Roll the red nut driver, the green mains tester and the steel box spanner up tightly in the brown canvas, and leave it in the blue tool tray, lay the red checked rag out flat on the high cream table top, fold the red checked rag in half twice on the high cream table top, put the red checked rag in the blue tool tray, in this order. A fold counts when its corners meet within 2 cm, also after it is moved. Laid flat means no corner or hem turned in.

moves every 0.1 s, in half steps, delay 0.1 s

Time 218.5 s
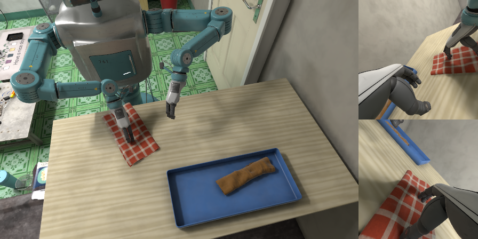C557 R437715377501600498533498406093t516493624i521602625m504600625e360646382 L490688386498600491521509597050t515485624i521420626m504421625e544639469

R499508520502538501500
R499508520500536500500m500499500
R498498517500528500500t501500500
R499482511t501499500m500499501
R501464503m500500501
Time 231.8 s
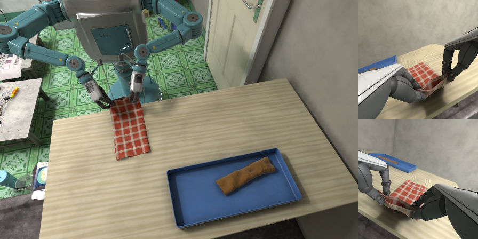C557 R416699403543590502522491403000t516540626i526550626m502549626e321635439 L439700410460590483478508597000t513462625i517448626m504448626e514653483

hold
hold
L500502500
R499502502
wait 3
B504500500
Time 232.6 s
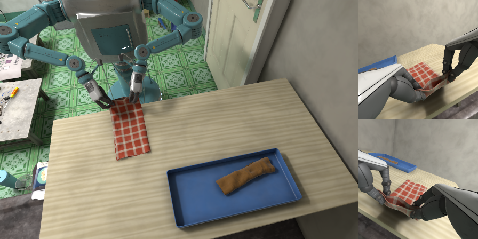C557 R416700403543590502522491403000t516540626i526550626m502549626e321636439 L439700410460590483478508597000t513462625i517448626m504448626e514653483

B514501500
B529503500
R501504494 B542504500
B552505500
B557505500
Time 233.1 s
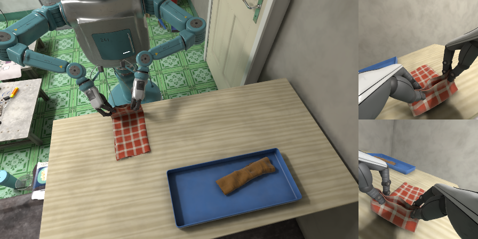C557 R420700390543590501522491403000t516540626i526550626m502549626e325636428 L443700397460590483478509597000t513462625i517448626m504448626e517653472

B558505499
B554505499
B546505500
B535503500
B521502500
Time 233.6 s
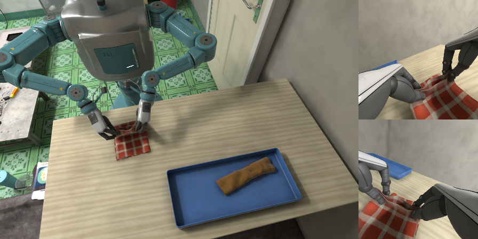C557 R429700362543590502522492403000t516540626i526550626m502549626e333636400 L452700368460590483478508597000t513462625i517448626m504448626e526653443

hold
hold
hold
hold
hold
